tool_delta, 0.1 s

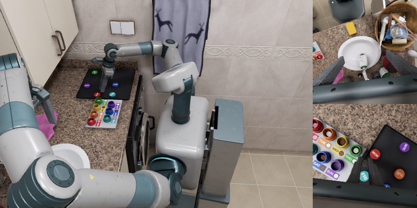R -340 956 1195, -33 94 -11, -34 -1 94, 19. L -377 618 533, 0 100 0, -22 0 -98, 128. Base. Camera 1918, -1 67 74, 100 1 0

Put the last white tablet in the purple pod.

R483439497501500500494 L500500500500500500500 B500500500
